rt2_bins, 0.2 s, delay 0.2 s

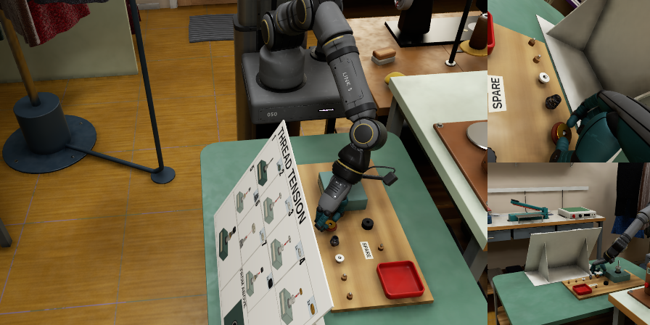R 605 17 24, 0 1 -100, 57 -82 -1, 9, tips 14 23 90, 15 53 92, 5 37 59. Base. Camera 1277 -230 840, -74 7 -67, 11 99 -2

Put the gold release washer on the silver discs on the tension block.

0 125 130 144 128 128 128 255 128 128 128 128 128 128 128 128 128 128 128 128
